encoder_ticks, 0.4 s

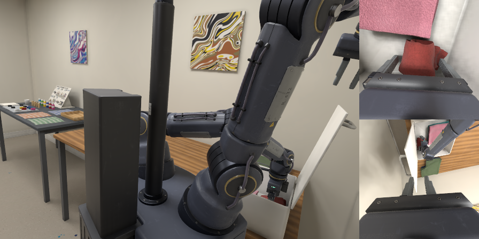R joints 32 -7 26 75 2 90 -23, 397 -301 564, 36 27 -89, -28 94 17, 28. L joints -64 97 -61 65 -120 -60 116, 490 -143 39, 4 1 -100, 96 28 4, 110. Torso joints 593. Base. Camera -318 -450 550, 62 75 -23, 78 -62 8
2413,1969,2346,2899,2070,3073,1783,28,1321,3154,1354,2784,684,1364,3373,110,593,0,0,2048

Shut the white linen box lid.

2413,1970,2346,2898,2070,3073,1783,28,1299,3110,1335,2807,667,1329,3372,110,593,0,0,2048
